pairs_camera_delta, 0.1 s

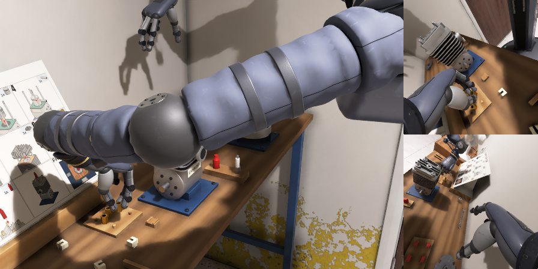R -110 -258 1244, 1 91 42, -69 32 -65, 96, tips 15 -12 123, 24 104 125, 7 106 125, -10 40 66, -21 39 59. L -175 142 923, 1 91 42, -69 31 -66, 5, tips 15 -36 124, 24 -56 125, 6 -56 125, -10 -42 56, -22 -41 51. Base. Camera 1380, -1 -91 -42

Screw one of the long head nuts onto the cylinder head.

R: position x=+1 y=+0 z=+0 thumb thumb_x=+0 thumb_y=+0 thumb_z=+0 index index_x=+0 index_y=+2 index_z=-1 middle middle_x=+0 middle_y=+0 middle_z=+0 ring ring_x=+0 ring_y=+0 ring_z=+0 little little_x=+0 little_y=+0 little_z=+0 | L: position x=+9 y=-32 z=-7 rotation rx=-0.2 ry=-11.3 rz=-5.3 grip=-5 thumb thumb_x=+1 thumb_y=-10 thumb_z=-3 index index_x=-1 index_y=+4 index_z=-1 middle middle_x=+0 middle_y=+4 middle_z=-2 ring ring_x=-1 ring_y=-1 ring_z=-1 little little_x=+0 little_y=+0 little_z=+0 | base forward=+0 left=+0 turn_left=+0.0
